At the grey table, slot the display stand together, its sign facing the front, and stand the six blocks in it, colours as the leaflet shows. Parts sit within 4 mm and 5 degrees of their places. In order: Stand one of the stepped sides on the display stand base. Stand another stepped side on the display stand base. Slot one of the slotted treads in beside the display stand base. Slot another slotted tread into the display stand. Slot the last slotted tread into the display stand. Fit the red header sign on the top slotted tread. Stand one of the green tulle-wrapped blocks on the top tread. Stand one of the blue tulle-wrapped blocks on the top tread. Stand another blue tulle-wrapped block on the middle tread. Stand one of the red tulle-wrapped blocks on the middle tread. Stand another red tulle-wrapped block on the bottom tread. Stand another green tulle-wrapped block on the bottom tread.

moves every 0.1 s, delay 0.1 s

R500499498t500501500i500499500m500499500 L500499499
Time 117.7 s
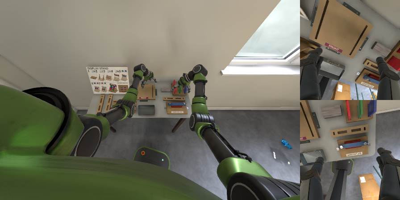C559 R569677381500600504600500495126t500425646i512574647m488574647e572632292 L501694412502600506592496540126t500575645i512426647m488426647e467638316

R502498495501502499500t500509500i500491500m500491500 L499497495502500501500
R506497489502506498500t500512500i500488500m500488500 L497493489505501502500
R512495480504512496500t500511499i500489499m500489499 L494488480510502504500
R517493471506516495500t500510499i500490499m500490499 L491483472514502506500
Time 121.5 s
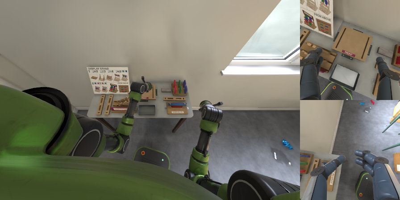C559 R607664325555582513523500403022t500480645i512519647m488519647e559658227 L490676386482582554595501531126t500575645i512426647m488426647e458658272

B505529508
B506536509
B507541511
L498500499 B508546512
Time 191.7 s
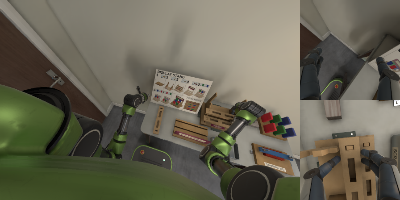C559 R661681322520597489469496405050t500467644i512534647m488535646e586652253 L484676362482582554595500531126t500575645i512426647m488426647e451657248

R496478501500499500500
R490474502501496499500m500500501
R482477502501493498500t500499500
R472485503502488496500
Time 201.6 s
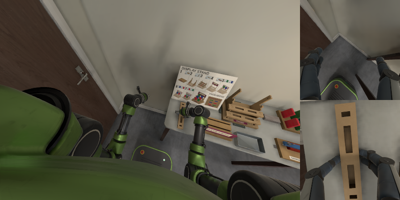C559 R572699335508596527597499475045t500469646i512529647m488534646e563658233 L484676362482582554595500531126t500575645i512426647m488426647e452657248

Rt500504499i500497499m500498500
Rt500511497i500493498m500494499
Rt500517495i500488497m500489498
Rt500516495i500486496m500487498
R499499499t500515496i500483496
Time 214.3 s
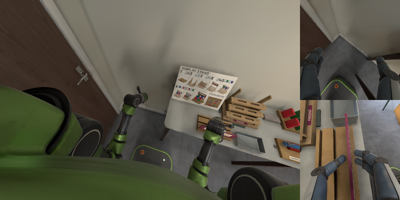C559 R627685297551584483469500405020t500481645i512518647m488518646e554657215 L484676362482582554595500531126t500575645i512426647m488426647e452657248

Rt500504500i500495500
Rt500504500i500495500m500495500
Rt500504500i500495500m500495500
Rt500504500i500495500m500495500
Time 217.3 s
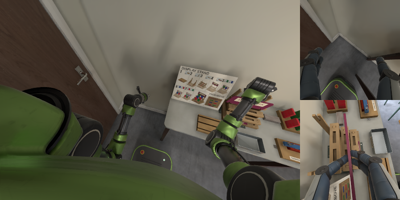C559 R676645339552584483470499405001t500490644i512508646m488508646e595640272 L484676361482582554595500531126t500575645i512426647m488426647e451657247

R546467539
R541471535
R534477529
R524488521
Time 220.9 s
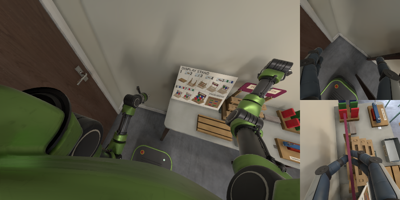C559 R699637358550584479467496406001t500490644i512508646m488508646e612615289 L484676361482582554595500531126t500575645i512426647m488426647e451657247

R498512499
R499512499
R499511499
R499510499
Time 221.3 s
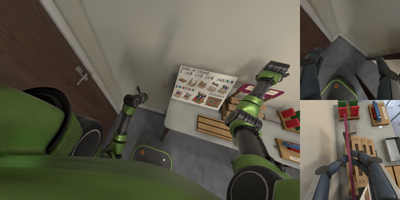C559 R698641358550584479467496406001t500490644i512508646m488508646e611616289 L484676361482582554595500531126t500575645i512426647m488426647e451657247

R499509499
R499507499
R499504499
hold
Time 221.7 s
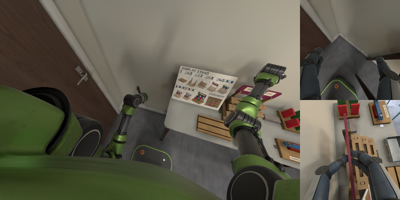C559 R699645358550584479467496406001t500490644i512508646m488508646e611617288 L484676361482582554595500531126t500575645i512426647m488426647e451657247

R498499499
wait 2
Rt500507497i500494497m500494497
R499499499t500499500i500499500m500499500
Rt500498500i500501500m500501500
Rt500497500i500503500m500503500
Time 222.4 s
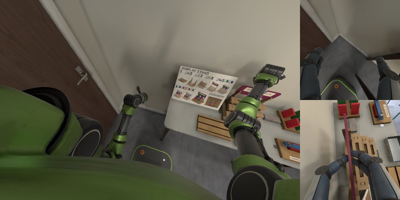C559 R699645358550584479467496406002t500489645i512508646m488508646e611617288 L484676361482582554595500531126t500575645i512426647m488426647e451657247

Rt500497500i500504500m500504500
Rt500493500i500509500m500509500
Ri500508500m500508500
Rt500496501
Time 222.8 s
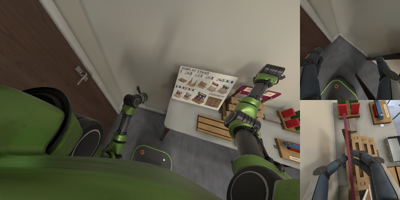C559 R699645358550584479467496406011t500485645i512513646m488513646e611617288 L484676361482582554595500531126t500575645i512426647m488426647e451657247

Ri500503500m500503500
hold
R497493500t500499500
R494482501
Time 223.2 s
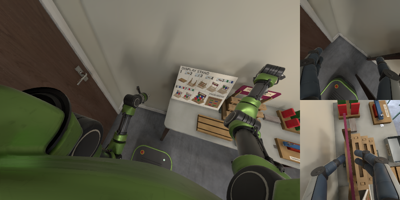C559 R699645358550584479467496406021t500480646i512518646m488519646e611617288 L484676361482582554595500531126t500575645i512426647m488426647e451657247

R487473498500498499500
R478471490500495499500
R467475478501490499500
R457479467501485499500
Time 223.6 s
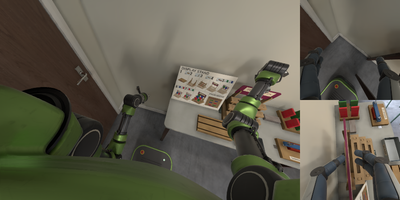C559 R694638357552584481470497405022t500480645i512519646m488519646e609619288 L484676361482582554595500531126t500575645i512426647m488426647e451657247

R449484458501482499500
R445490453501480499500
R443497451501479499500
R443505451500478499500
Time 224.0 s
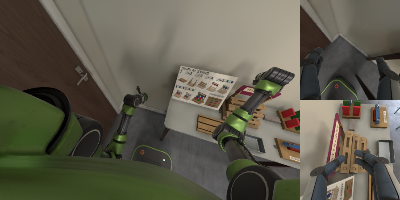C559 R678633344556583494490499400022t500480645i512519646m488519646e601634277 L484676361482582554595500531126t500575645i512426647m488426647e451657247

R445511453500479499500
R449515457500481499500
R457514463500484500500
R468511472500488500500
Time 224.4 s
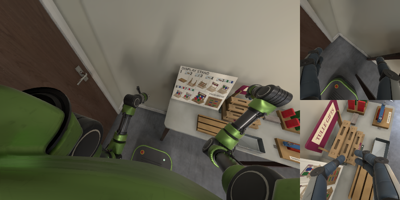C559 R661636329557582508514500401022t500480645i512519646m488519646e590647262 L484676361482582554595500531126t500575645i512426647m488426647e451657248

R479507483500492501500
R489504491
hold
R499500498500500500500
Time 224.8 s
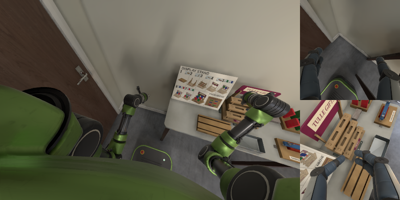C559 R654639324556582513523500403022t500480645i512519646m488519646e585652254 L484676362482582554595500531126t500575645i512426647m488426647e451657248

hold
hold
R499499499
B501495500
B503487500
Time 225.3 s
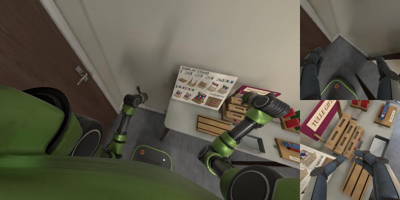C559 R654639324556582513523500403022t500480645i512519646m488519646e584652253 L484676362482582554595500531126t500575645i512426647m488426647e451657248

B506476500
B508467500
B510458499
B512451499
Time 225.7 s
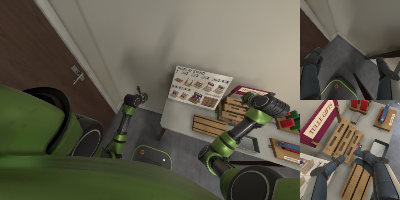C559 R655639324556582513523500403022t500480645i512519646m488519646e583652253 L485676362482582554595500531126t500575645i512426647m488426647e450657248

B513444499
B514439500
B515436500
B516434499
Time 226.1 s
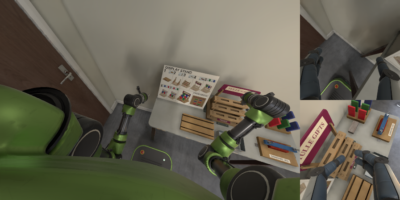C559 R655639324556582513523500403022t500480645i512519646m488519646e581652253 L484676362482582554595500531126t500575645i512426647m488426647e448657248

B516433499
B516434499
B516436500
B515440499
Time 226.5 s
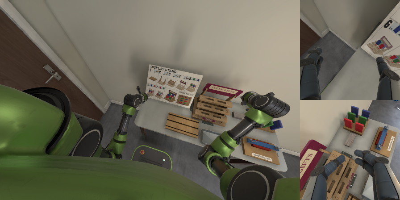C559 R654639324556582513523500403022t500480645i512519646m488519646e580652253 L483676362482582554595500531126t500575645i512426647m488426647e447657248

B513445499
B511451499
B510459500
B508468500
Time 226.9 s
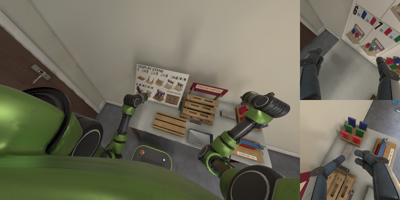C559 R654639324556582513523500403022t500480645i512519646m488519646e581652253 L483676362482582554595500531126t500575645i512426647m488426647e448657248

B506477500
B503486500
hold
hold
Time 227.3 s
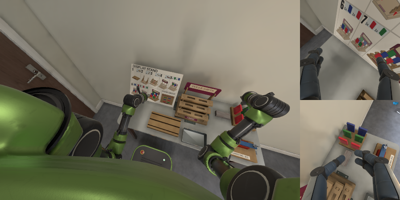C559 R653639324556582513523500403022t500480645i512519646m488519646e583652253 L483676361482582554595500531126t500575645i512426647m488426647e450657248

hold
hold
hold
hold
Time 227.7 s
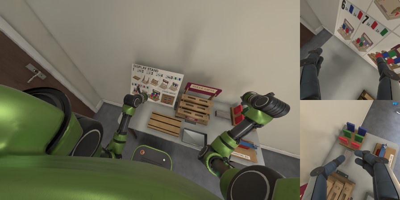C559 R655639324556582513523500403022t500480645i512519646m488519646e585652253 L484676362482582554595500531126t500575645i512426647m488426647e452657248

hold
hold
hold
hold
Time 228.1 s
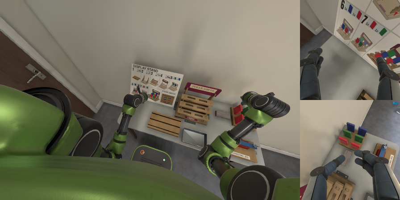C559 R654639324556582513523500403022t500480645i512519646m488519646e584652253 L484676362482582554595500531126t500575645i512426647m488426647e451657248

hold
hold
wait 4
R507506498500504498500t500498500i500502500m500502500
R516514497500508497500t500490500i500511500m500511500
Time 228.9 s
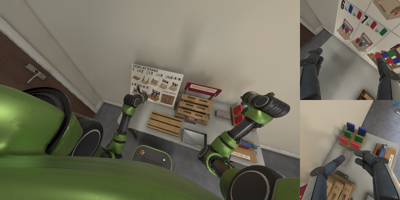C559 R654639324556582513523500403022t500480645i512519646m488519646e584652253 L484676362482582554595500531126t500575645i512426647m488426647e451657248

R528525495500513494500t500482500i500519500m500519500
R537533494500516493500t500482500i500518500m500518500
R543539493500519491500i500512500m500512500
R546541493500521490500
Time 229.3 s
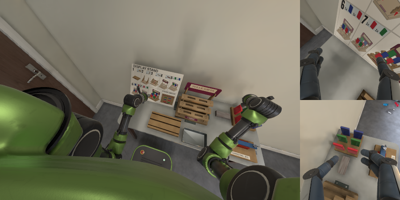C559 R664647323562579504508499400057t500462646i512536647m488536647e583653252 L484676362482582554595500531126t500575645i512426647m488426647e451657248

R547542492499521490500
R547542493499521490500
R543540493500519490500
R538537494500517491500
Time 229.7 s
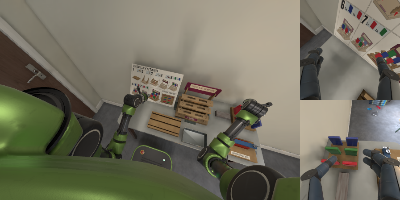C559 R680661320568572487483498401063t500459646i512539647m488540647e583653251 L484676362482582554595500531126t500575645i512426647m488426647e451657248

R526529495500511494500
R515521497500506496500
R506512498
R502506499
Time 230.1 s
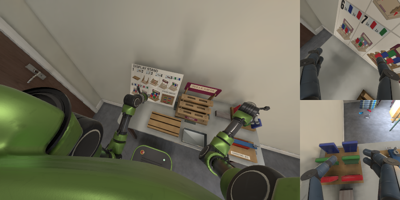C559 R689671319571567478471500404063t500459645i512539647m488540647e585652253 L484676361482582554595500531126t500575645i512426647m488426647e451657248

hold
R500500499
hold
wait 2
R501507499
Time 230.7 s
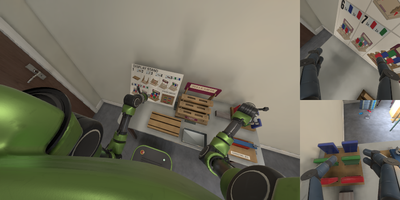C559 R690672318571567478471500404063t500459645i512539647m488540647e585652253 L484676362482582554595500531126t500575645i512426647m488426647e451657248

R502515499
R504522499
R504523499
R503520499
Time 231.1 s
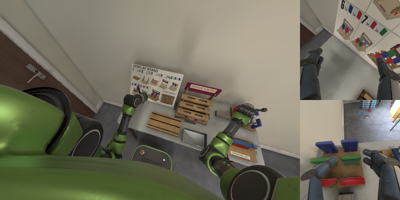C559 R690676318571567478471500404063t500459645i512539647m488540647e585652253 L484676362482582554595500531126t500575645i512426647m488426647e451657248

R502515499
R501509499
hold
hold
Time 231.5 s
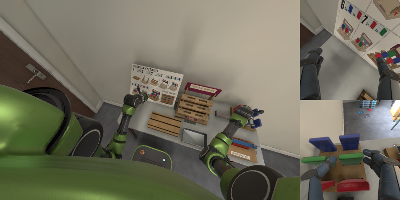C559 R692682318571567478471500404063t500459645i512540647m488540647e585652253 L484676362482582554595500531126t500575645i512426647m488426647e451657248

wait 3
Rt500505500i500495500m500495500
R499499499
Rt500505500i500495500m500495500
Rt500505500i500499500m500500499
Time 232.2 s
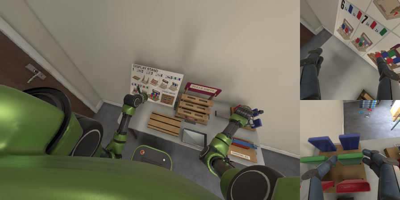C559 R692683318571567478471500404058t500462646i512537647m488537647e586652253 L484676362482582554595500531126t500575645i512426647m488426647e451657248

Rt500504499i500497499m500497499
Rt500508499i500494499m500493499
Rt500511498i500490499m500490499
Ri500491499
R499493499t500511498i500490499m500490499
R499482499
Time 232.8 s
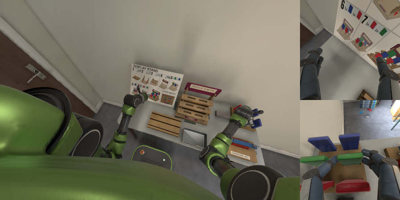C559 R692683318571567478471500404054t500464645i512536647m488536646e585652253 L484676362482582554595500531126t500575645i512426647m488426647e451657248

R499470499500497500500
R499461499500492501500
R499455498500486501500
R499451498499481501500
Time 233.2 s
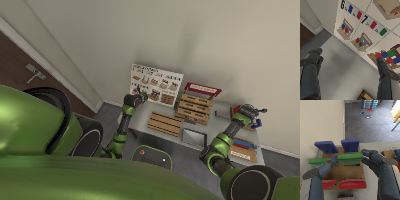C559 R692675318572567481474500403054t500464645i512535647m488536646e586652252 L484676361482582554595500531126t500575645i512426647m488426647e451657248

R496450498499477501500
R490452501499476501500
R479459505499475501500
R466467511499476501500
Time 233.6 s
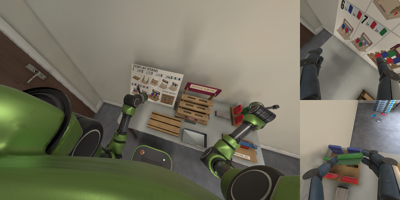C559 R691660318573568497497499400054t500464645i512535647m488536646e587652250 L484676362482582554595500531126t500575645i512426647m488426647e451657248

R453477516499476501500
R443485520499477502500
R437492521499478502500
R435495522500479502500
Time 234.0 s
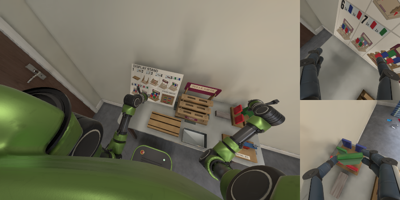C559 R677651323571569516525498403054t500464645i512535647m488536646e584653248 L484676362482582554595500531126t500575645i512426647m488426647e451657248

R433497523500479502500
R433497523499479502500
R434497523499479501500
R434497523499479501500
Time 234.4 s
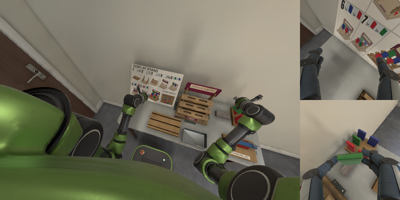C559 R656649331564570533548498412054t500464645i512535647m488536646e577655245 L484676362482582554595500531126t500575645i512426647m488426647e451657248

R434497524499479502500
R434497524499479502500
R435497524499479502500
R435497523499479502500
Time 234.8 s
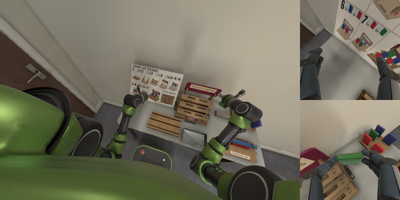C559 R634648339554571546567497426054t500464645i512535647m488536646e573656244 L484676362482582554595500531126t500575645i512426647m488426647e451657248

R435497523499479502500
R435496523499479502500
R435496523499479502500
R436496523500479502500
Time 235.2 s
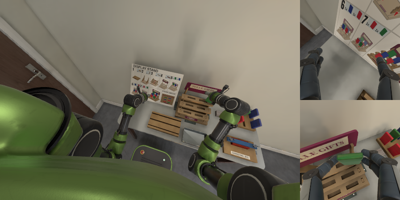C559 R612647347540572556583497444054t500464645i512535647m488536646e570657245 L484676362482582554595500531126t500575645i512426647m488426647e451657248

R441498522500480501500
R450500519500483501500
R464504514500488501500
R479509509500492501500
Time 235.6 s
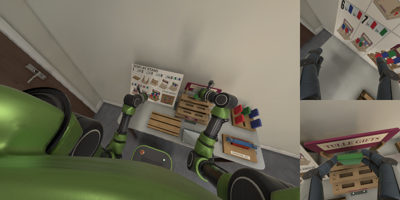C559 R592647355526573563593498464054t500464645i512535647m488536646e569656248 L484676362482582554595500531126t500575645i512426647m488426647e452657248

R490511505
hold
hold
hold
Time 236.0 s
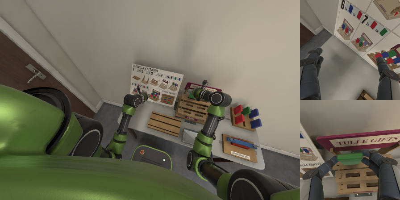C559 R586650358521573565596499471054t500464645i512535647m488536646e568656248 L484676362482582554595500531126t500575645i512426647m488426647e452657248

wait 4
R501499499
hold
hold
hold
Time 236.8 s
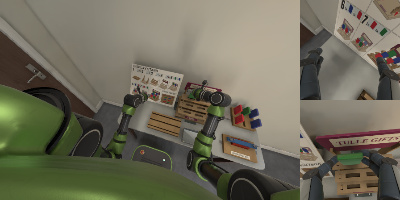C559 R586650358521573565596499471054t500464645i512535647m488536646e568656248 L484676362482582554595500531126t500575645i512426647m488426647e452657248

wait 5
R500501499502500500500
R500503498504500500500
R501505498505500499500
R501506498504500499500
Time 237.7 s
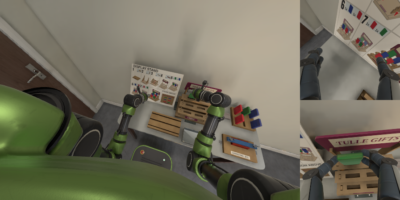C559 R586650358521572566596499471054t500464645i512535647m488536646e568656247 L484676362482582554595500531126t500575645i512426647m488426647e452657248

R500508498
R500509499
R500510499501500500500
R500511499
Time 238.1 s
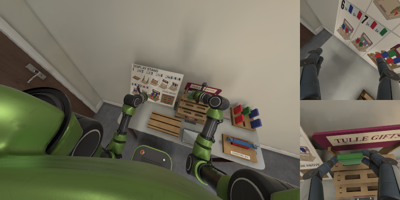C559 R587653358521570569596500471054t500464645i512535647m488536646e567657244 L484676362482582554595500531126t500575645i512426647m488426647e452657248

R500509499
hold
hold
hold
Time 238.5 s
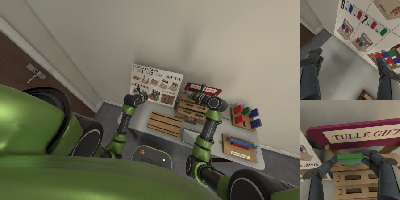C559 R587656358521569569596500471054t500464645i512535647m488536646e566657242 L484676362482582554595500531126t500575645i512426647m488426647e452657248

Rt500506499i500495499m500495499
Rt500499500i500499500m500499500
Rt500499500i500502500m500502500
Rt500498500i500503500m500503500
Rt500497500i500504500m500504500
hold
R499499499m500501500
hold
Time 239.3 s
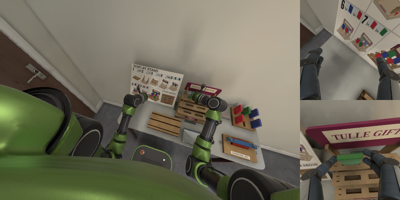C559 R587656358521569569596500471062t500460645i512539647m488540646e566657242 L484676362482582554595500531126t500575645i512426647m488426647e452657248

R499493496t500499500
R498483492
R502476487500502500500
R510475483500506500500
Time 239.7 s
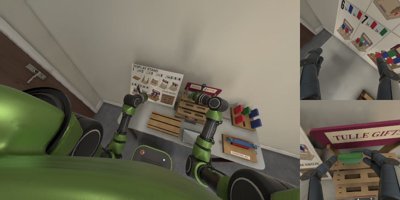C559 R586653356521569569596500471063t500459645i512540647m488540646e566657242 L484676362482582554595500531126t500575645i512426647m488426647e452657248

R523480477500511500500
R537486472500516500500
R548490468500520500500
R555492466500523499500
